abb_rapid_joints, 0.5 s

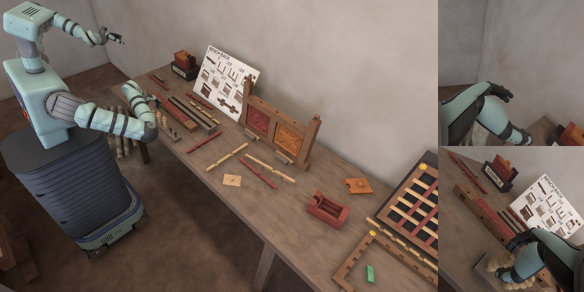R joints 54 43 -55 122 63 -113 112, 470 -102 88, 1 0 -100, 100 0 1, 37, tips 13 14 104, 20 64 105, 5 64 105. L joints 124 88 -125 129 52 -85 -152, 561 339 301, 84 -23 -50, -26 -96 0, 70, tips 13 2 104, 20 -80 105, 6 -80 105. Torso joints 213. Base. Camera -23 -1218 1001, 46 52 -72, 75 -66 0
T_ROB_R: MoveAbsJ [54.2,43.4,-54.9,122.0,62.9,-112.9,111.8], vmax, fine, tool0;
T_ROB_R: g_MoveTo 37.4;
T_ROB_R: Set_thumb [12.5,14.2,104.5];
T_ROB_R: Set_index [20.0,64.3,105.3];
T_ROB_R: Set_middle [5.0,64.2,105.3];
T_ROB_L: MoveAbsJ [124.3,88.2,-124.6,128.8,51.8,-84.7,-152.2], vmax, fine, tool0;
T_ROB_L: g_MoveTo 69.6;
T_ROB_L: Set_thumb [12.8,1.8,104.3];
T_ROB_L: Set_index [20.0,-80.4,105.5];
T_ROB_L: Set_middle [5.6,-80.2,105.3];
Set_torso [213.3];
Set_base [0.0,0.0,0.0];

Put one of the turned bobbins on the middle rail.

T_ROB_R: g_MoveTo 23.0;
T_ROB_R: Set_thumb [12.6,21.3,104.5];
T_ROB_R: Set_index [20.0,55.8,105.3];
T_ROB_R: Set_middle [5.0,55.7,105.4];
T_ROB_L: g_MoveTo 69.7;
T_ROB_L: Set_thumb [12.9,1.5,104.3];
T_ROB_L: Set_index [20.0,-80.4,105.4];
T_ROB_L: Set_middle [5.6,-80.8,105.3];
Set_base [-0.1,0.1,0.0];
